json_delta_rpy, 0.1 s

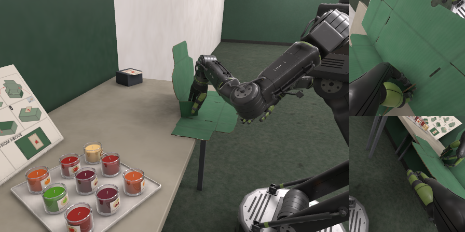R 222 10 734, 3 7 -100, 54 84 7, 30, tips 55 104 74, 27 143 96, 4 154 102, -18 145 97, -40 123 85. L 471 231 814, 17 48 -86, -27 86 43, 22, tips 16 -41 123, 21 -57 127, 2 -98 124, -13 -107 121, -28 -105 102. Base. Camera 3 1137 1257, 48 -77 -42, -84 -54 2

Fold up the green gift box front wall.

{"right": {"position": {"x": 5.8, "y": 16.0, "z": 1.7}}, "left": {"grip": 0.07}}
